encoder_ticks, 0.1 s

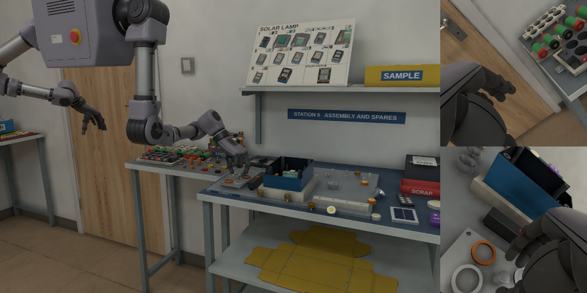R joints -13 -1 98 -38 -86 92, 316 -373 56, 0 0 -100, 2 -100 0, 33, tips 15 23 124, 23 71 125, 5 71 125, -11 40 66, -27 38 60. L joints -53 51 136 0 -46 51, 274 360 178, 0 0 -100, -100 0 0, 96, tips 15 12 123, 26 -105 124, 5 -106 125, -16 -106 122, -40 -102 103. Torso joints 569. Base. Camera -777 -919 451, 85 48 -23, 49 -87 -3
1898,2039,3168,1615,1074,3091,33,15,23,124,23,71,125,5,71,125,-11,40,66,-27,38,60,1450,2633,3592,2053,1525,2630,96,15,12,123,26,-105,124,5,-106,125,-16,-106,122,-40,-102,103,569,0,0,2048

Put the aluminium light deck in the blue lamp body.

1899,2039,3143,1614,1093,3106,33,15,23,124,23,71,125,5,70,125,-11,40,66,-27,37,60,1450,2633,3592,2053,1525,2629,96,15,12,123,26,-105,124,5,-106,125,-16,-106,122,-40,-102,103,569,0,0,2048
